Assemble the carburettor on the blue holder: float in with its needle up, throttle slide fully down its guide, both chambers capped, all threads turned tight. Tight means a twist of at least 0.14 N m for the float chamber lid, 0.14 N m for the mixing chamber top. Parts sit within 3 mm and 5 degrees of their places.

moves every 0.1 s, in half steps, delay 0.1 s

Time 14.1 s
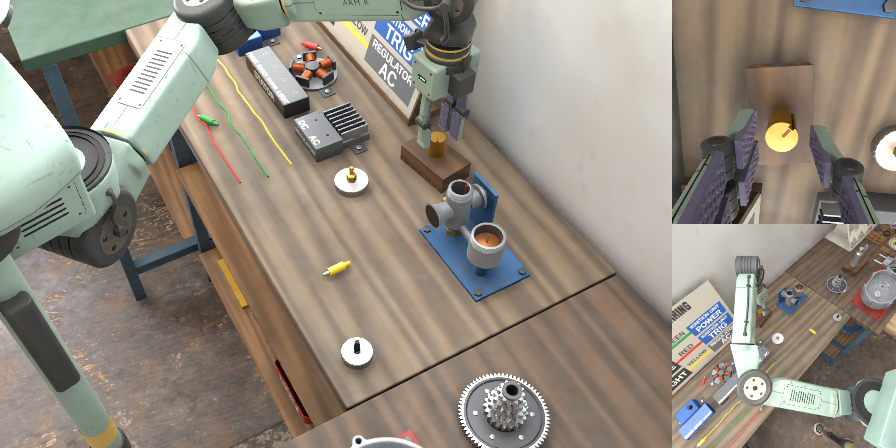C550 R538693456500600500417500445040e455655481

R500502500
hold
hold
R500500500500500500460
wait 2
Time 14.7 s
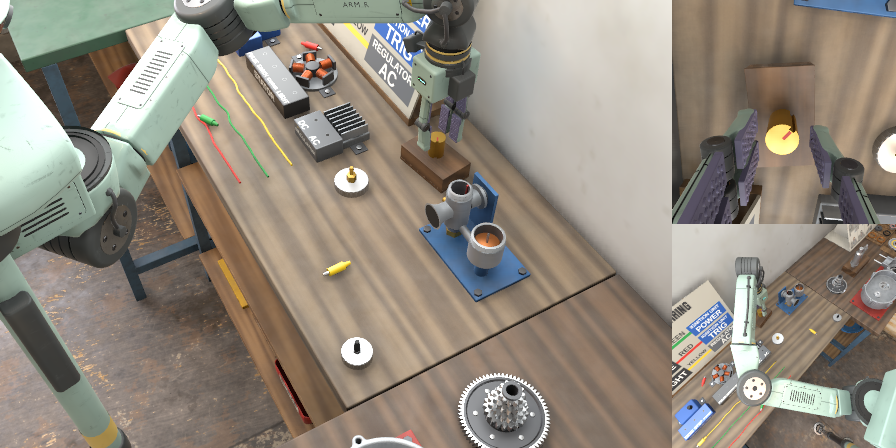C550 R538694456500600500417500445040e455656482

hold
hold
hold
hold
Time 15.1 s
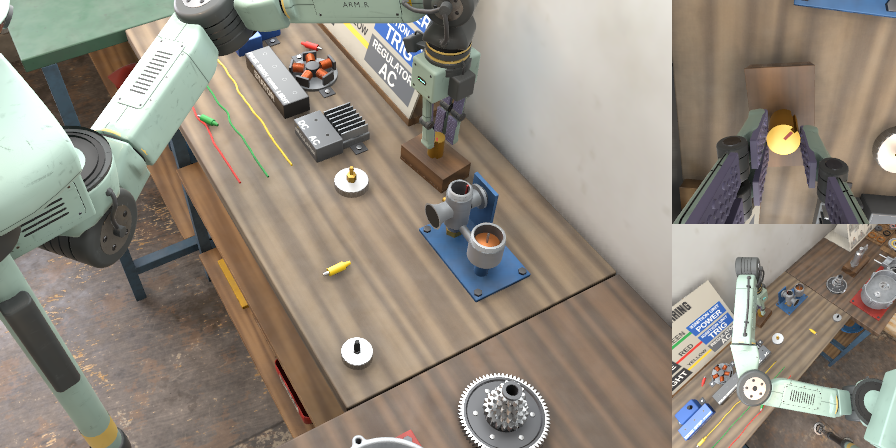C550 R538694456500600500417500445024e455656482

hold
R500488500500498500500
R500470500500494500500
R499452496500474500500e501468487
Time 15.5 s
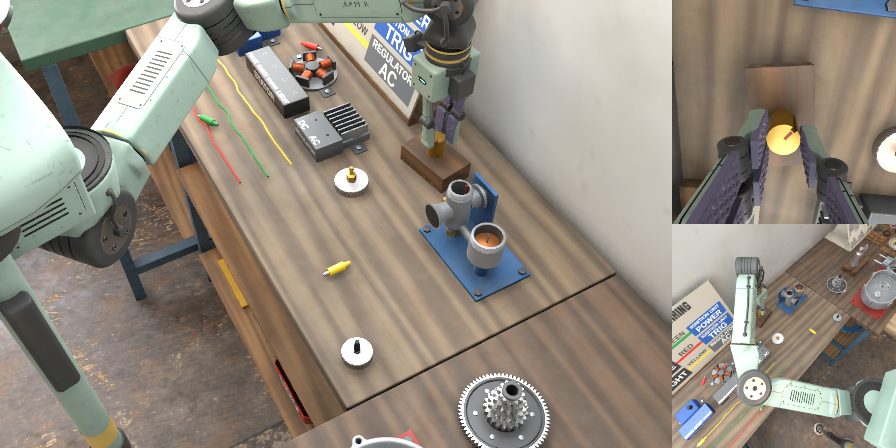C550 R538693456500600500417500444024e455656481

R501444487500442500500e503454481
R503438469500414500500e508448473
R505434445500396500500e514442464
R506434428500390500500e517438454
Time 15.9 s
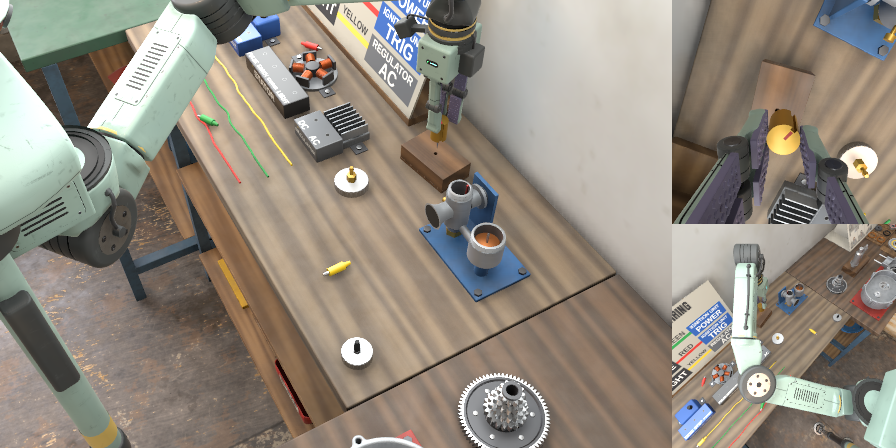C550 R538682453500600500445500416024e456647477

R507438419500388500500e518438449
R508446417500388500500e515442445
R507450409500384500500e524456447
R506462415500386500500e530482459
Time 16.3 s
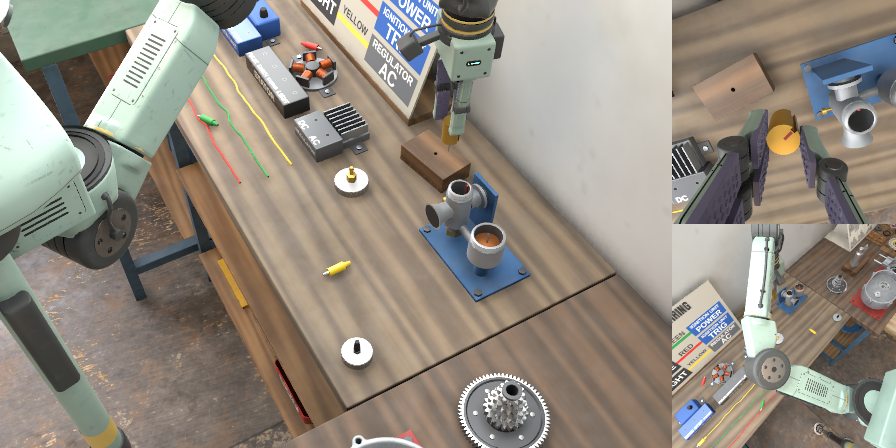C550 R540668436500600500526500404024e459633466

R506478425499392498500e530496469
R504500446499412498500e526508484
R502516472500442500500e520520501
R502518489498470501500e510520508
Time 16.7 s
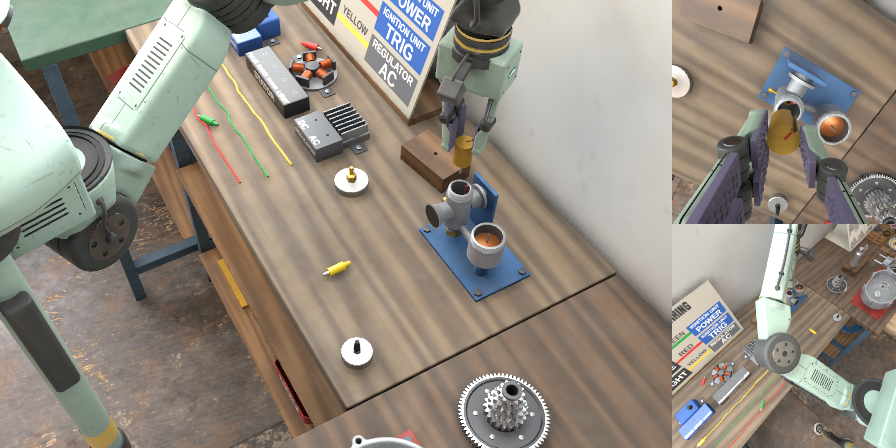C550 R541663419500600501587500451024e466631459

R500510497498488501500e506512505
hold
hold
R500500500
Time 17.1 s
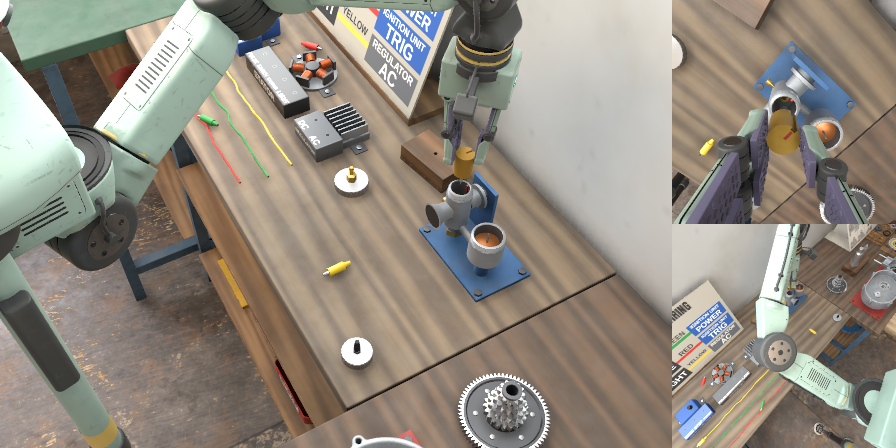C550 R541665418500600500593500463024e467634460

R503508500
R503520500e511528512
R501528502e511536516
R501530502500498500500
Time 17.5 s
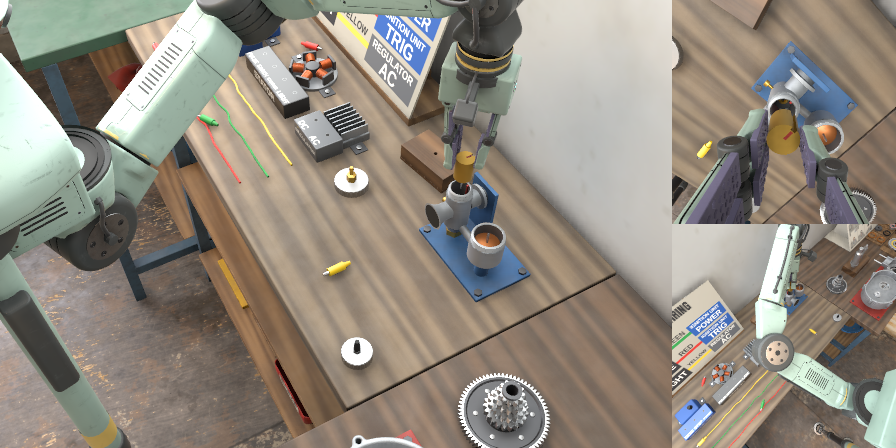C550 R542668418500600500593500463024e469637461

R500524500
R500520500
R500520500
R500520500
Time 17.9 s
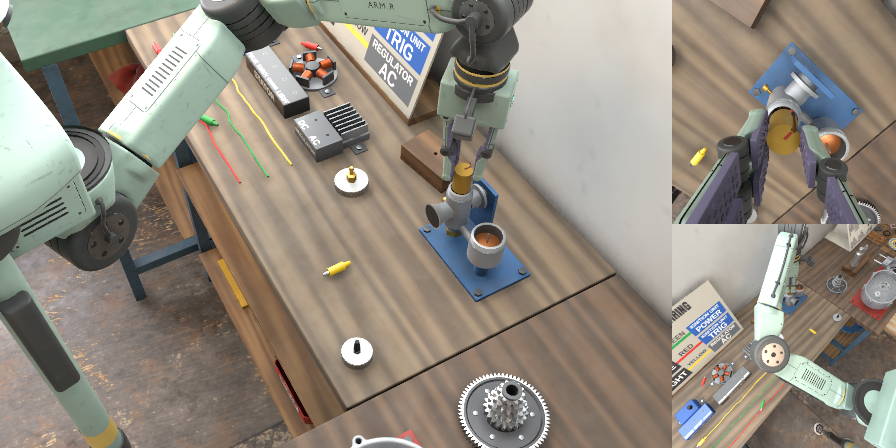C550 R542674418500600500593500464024e469641463

R500522500
R500522500
R500520500
R500514500
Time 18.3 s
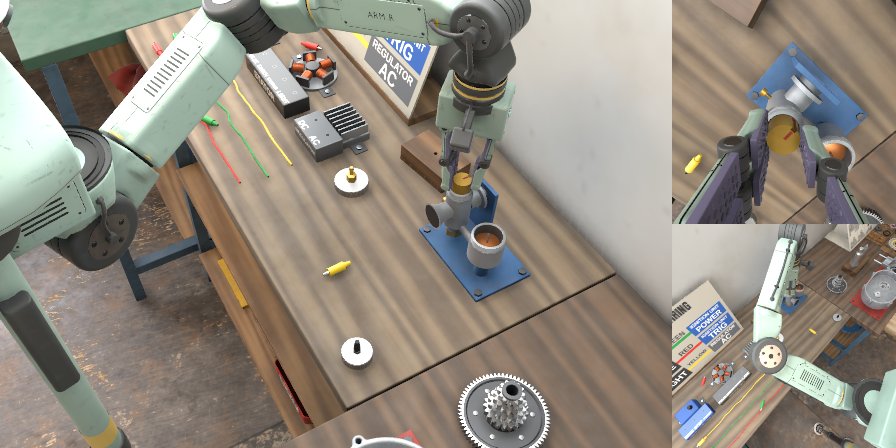C550 R542679418500600500593500464024e469643465

R500508500
hold
hold
hold
R500498500500500500510
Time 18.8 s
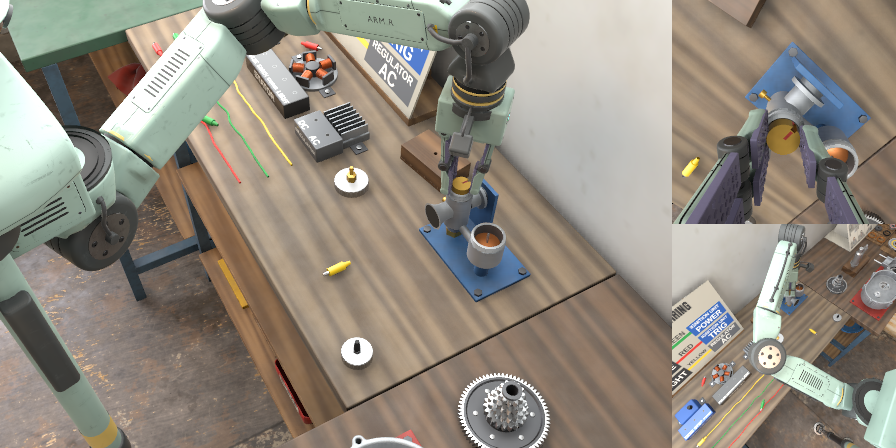C550 R542680418500600500593500464024e469644466

hold
hold
hold
hold
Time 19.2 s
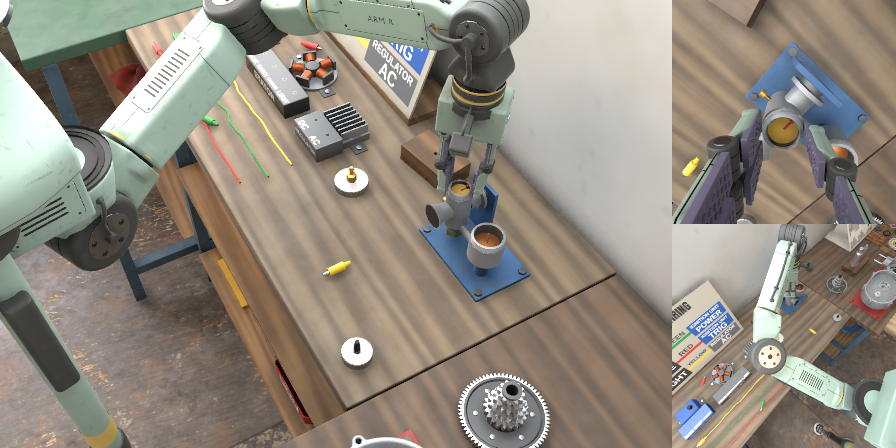C550 R542680418500600500593500464034e469644466

R500498500
hold
hold
hold
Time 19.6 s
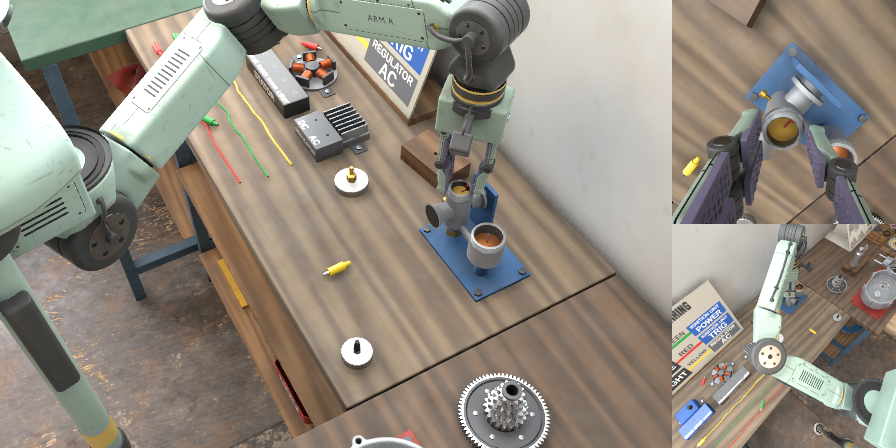C550 R542680418500600500593500464034e469644466

R493482505500500500536
R483466514500498500500
R458476534500494500500e452484529
R430500554500490500500
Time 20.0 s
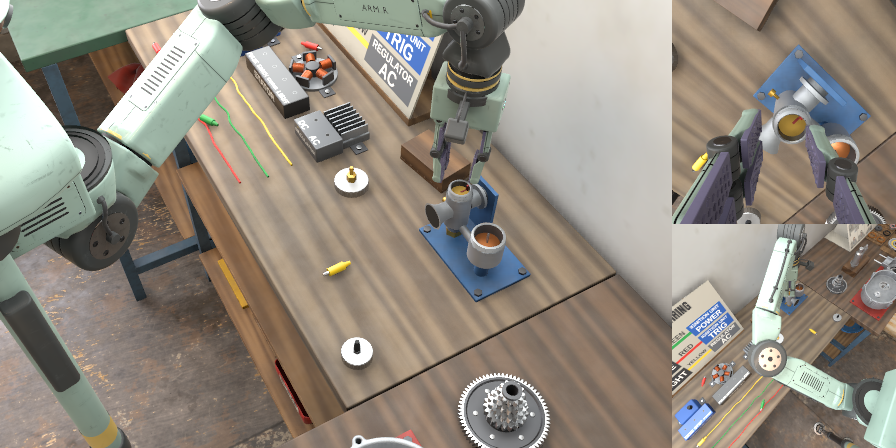C550 R539675420500600500594500465034e468642466

R415520567500488500500
R411534568498488501500
R412546569498488501500e403526560
R415552567501488502500e400528553
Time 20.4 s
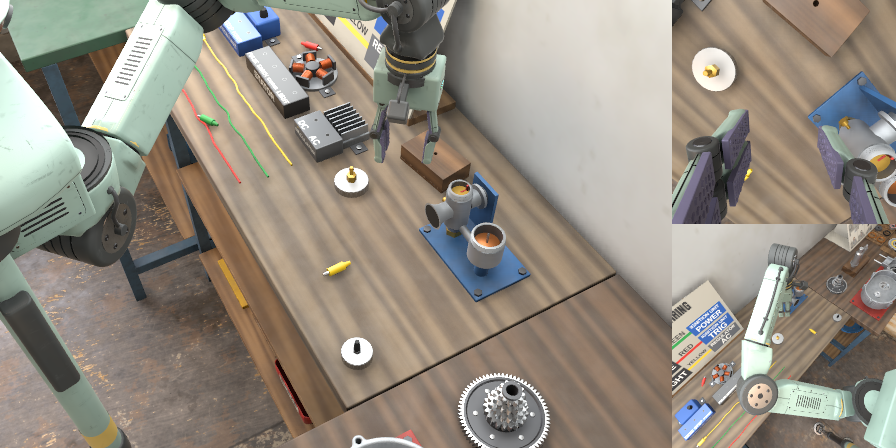C550 R521680434501600500596499474057e450644479

R425556557501488502500e414532541
R438562548500488503500e425536533
R463552528500492503500
R484538511500494503500
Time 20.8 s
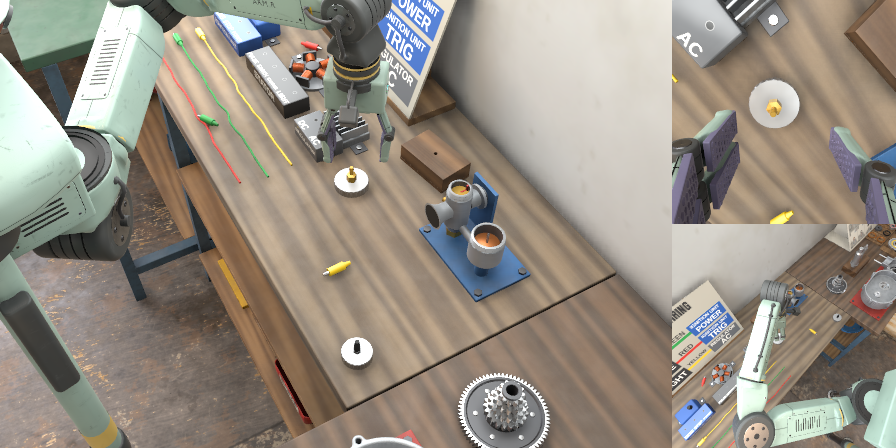C550 R506693446501600500598499482070e430651489

R493522505
hold
hold
hold
R502522499
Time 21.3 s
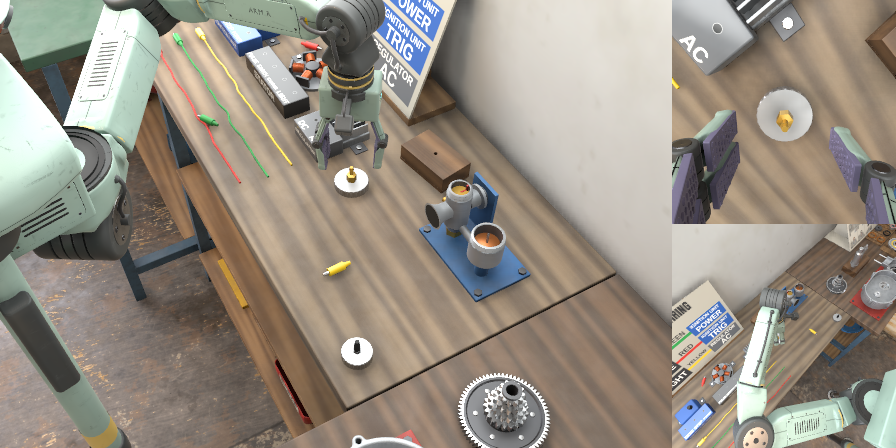C550 R504697447500600500599500484070e427654490

R503542500
R503546500
R502538499
R500526500
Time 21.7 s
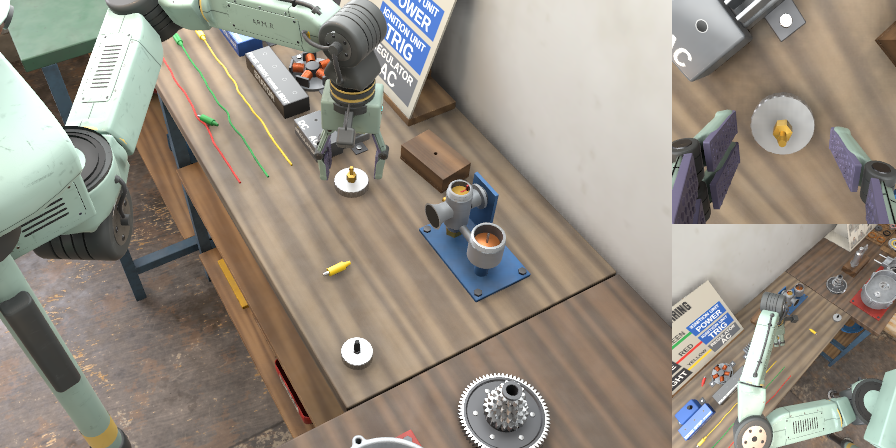C550 R505704447499600500599501484070e428657491

R500516500
R500508500
hold
hold
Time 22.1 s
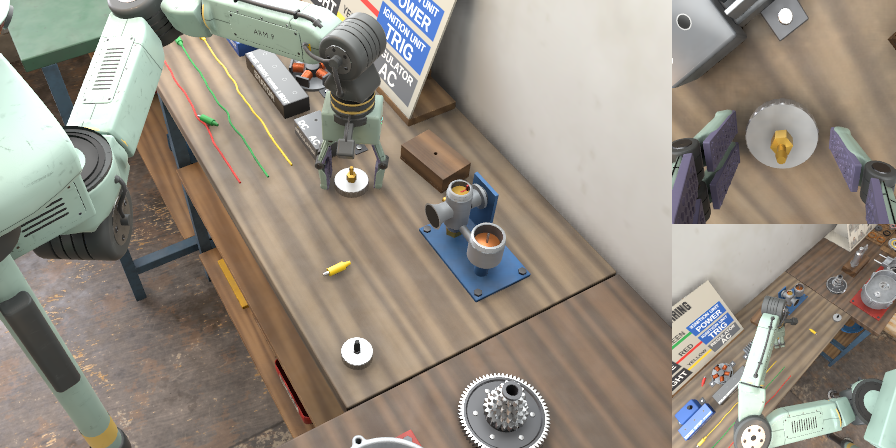C550 R505708447499600500599500484070e428660492

hold
R500500500500500500460
R500500500500500500460
R500500500500500500460
R500500500500500500460
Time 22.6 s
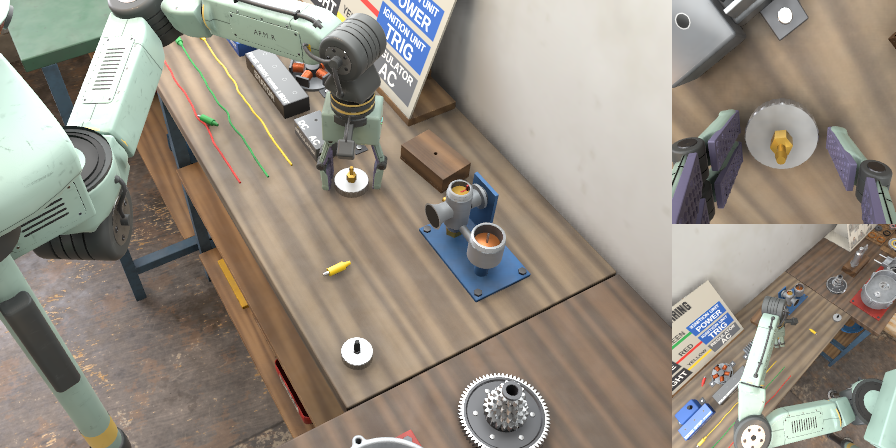C550 R505708447500600500599500484062e428660492

R500500500500500500460
R500500500500500500490
R500486500500500500490
R502460499500500500490
